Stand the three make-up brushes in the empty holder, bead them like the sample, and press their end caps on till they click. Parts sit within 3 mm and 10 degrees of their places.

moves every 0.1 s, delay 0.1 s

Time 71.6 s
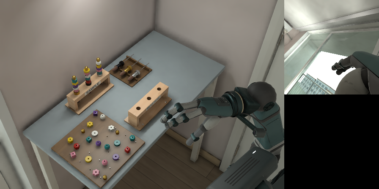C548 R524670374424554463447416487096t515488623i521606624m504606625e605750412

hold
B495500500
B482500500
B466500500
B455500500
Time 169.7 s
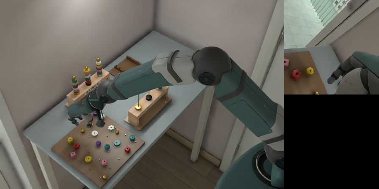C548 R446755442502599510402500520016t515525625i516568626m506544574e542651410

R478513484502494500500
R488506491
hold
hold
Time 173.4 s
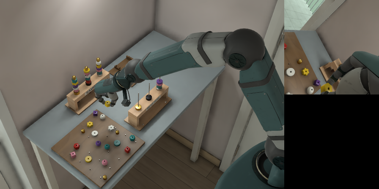C548 R473739459504599513406500533006t515532624i516562625m506544567e561637411

R543478528500509500500
R543480529500509499500
R543482530500510499500
R545484530500510499500
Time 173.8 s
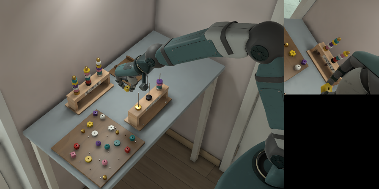C548 R490730470506599512411500545006t515532624i516562625m506544567e573630410

R546485530500511500500
R546488530500511500500
R544490530500511499500
R537493525500509499500
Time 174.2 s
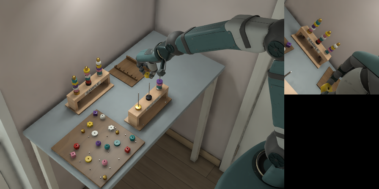C548 R509725482507599511419499559006t515532624i516562625m506544567e583627409

R527495518500506499500
R515498510
R506499505500501500500
R502500502
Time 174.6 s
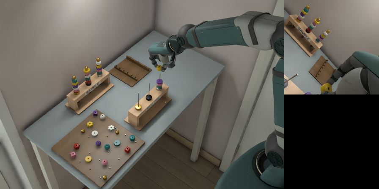C548 R518723488509599510423500564006t515532624i516562625m506544567e586626408

R501500501500500500500
hold
hold
R502509502
R503516503500501500500
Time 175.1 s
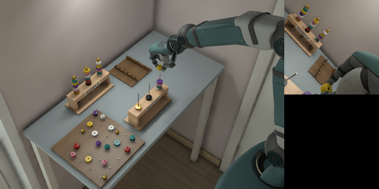C548 R518723488509599510424500565006t515532624i516562625m506544567e587626408

R502515503
R501509501
R501507500
R500509500
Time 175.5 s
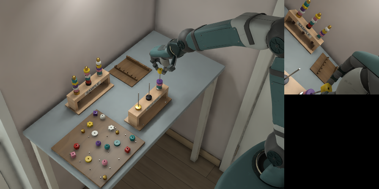C548 R519728489509599510424500565006t515532624i516562625m506544567e585627411

R500513500500501501500
R500516500499502501500
R501520500498505502500
R501521501497506503500t500504499i501496499
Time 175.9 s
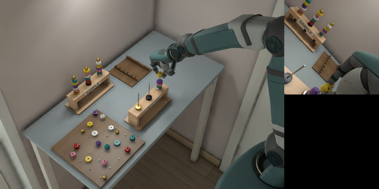C548 R519733489508599509425500566006t515532624i516562625m506544567e583628413

R500515501498505502500t500501500i500499500
R500506500499502501500t500499500i500501500
Rt500497500i500503500
Rt500495500i500505500
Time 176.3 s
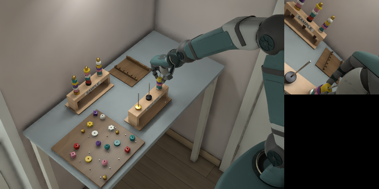C548 R519740489506600506429500571007t515531625i516563626m506544567e581629416

hold
Rm500500502
hold
Rt500499500m500500502
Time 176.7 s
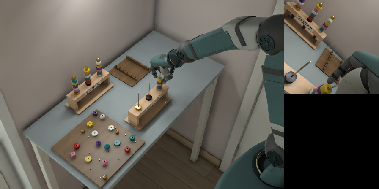C548 R519739489506600506429500571014t515527625i516568626m506544568e581629416

Rm500500502
Rm500500502
Rm500500502
Rm500500502
R500498500i499499500m500500502
R500490500m500500502
R499481499m500500502
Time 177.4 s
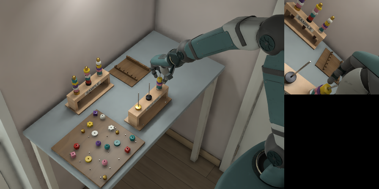C548 R519739489506600506429500571015t515526625i515568626m506544572e581629416

R494475496501497499500m500500502
R486474493502493499500
R477480488504489498500
R470489483505485497500
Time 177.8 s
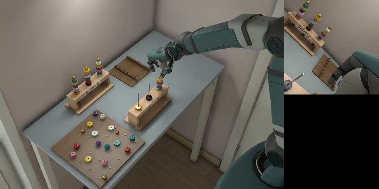C548 R515729487506599508425499566015t515526625i515568626m506543574e584627411

R467495481506483497500
R466499481506483497500
R466504480506484498500
R465511480507484498500
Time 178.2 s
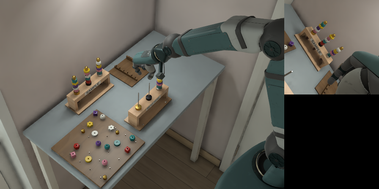C548 R502727480508598519412498547015t515526625i515568626m506543574e581628410

R464519479507484498500
R464523479507484498500
R465527479507484498500
R466531479507484498500
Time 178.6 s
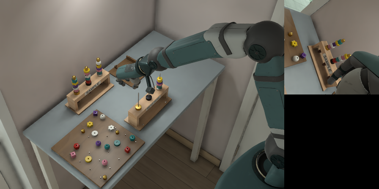C548 R487735472505595530403498525015t515526625i515568626m506543574e572631411

R466536480507485499500
R467537480507486499500
R468538480507487499500
R470536482507487500500
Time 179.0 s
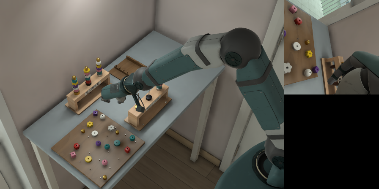C548 R474749465501591540400499503015t515526625i515568626m506543574e560638414

R476530485506490500500
R482520488504493500500
R491510493502496500500
hold
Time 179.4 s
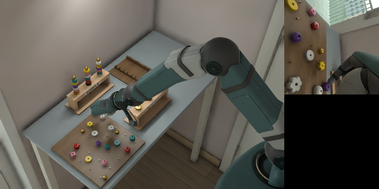C548 R464760460495588547400500490015t515526625i515568626m506543574e549646415

hold
R500500499
hold
hold
R500506504500501500500
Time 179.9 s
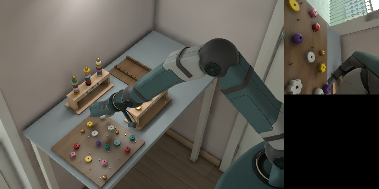C548 R464761460495588547401500489015t515526625i515568626m506543574e548647415

R500513507
R500516508500501500500
R500514507500501500500
R500508505
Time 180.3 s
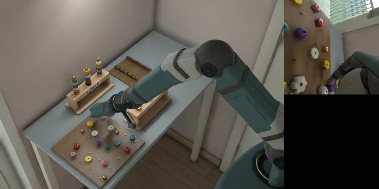C548 R464765462496588547400500491015t515526625i515568626m506543574e546650417

hold
hold
Rt500506500i501493500
hold
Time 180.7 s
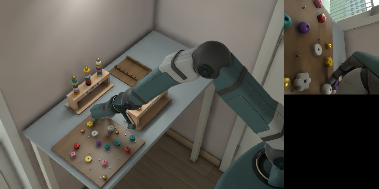C548 R464767463496588547400500491015t515526625i515568626m506543574e545652418

Ri501493500
R500500500t500505500i500493500
Rt500504499i500495499m500500499
Rt501505498i501494498m500500497
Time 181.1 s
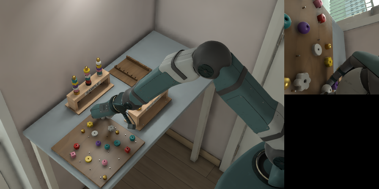C548 R464767463496588547400500491007t515531625i515561627m506544574e545652418

hold
Rm500500497
Rt500505499m500500497
hold
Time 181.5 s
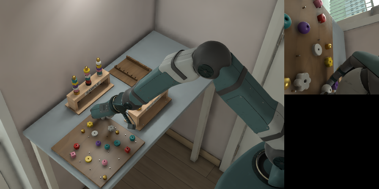C548 R464767463496588547400500491007t516531624i516561626m507544571e545652418

Ri500496498m500500497
R500498500
R501490501
R504480502500501500500
